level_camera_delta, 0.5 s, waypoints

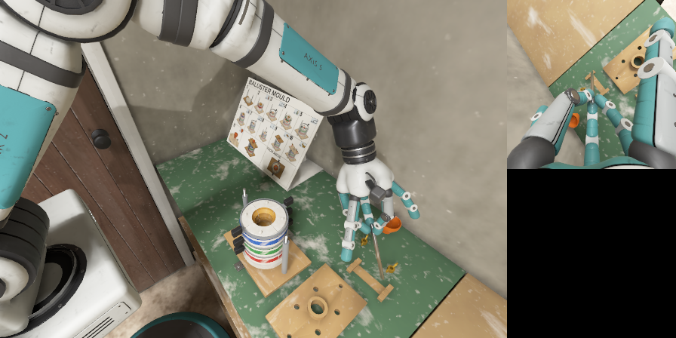R 222 429 296, 24 87 -42, -43 49 76, 6, tips 0 -6 146, 109 -35 133, 6 11 148, -6 12 148, -86 -28 147. Base. Camera 645, -4 66 75, 100 6 0

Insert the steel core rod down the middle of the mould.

R374416544531540511494t500506497i501499500m500498498r501497498l500500500 B500500500
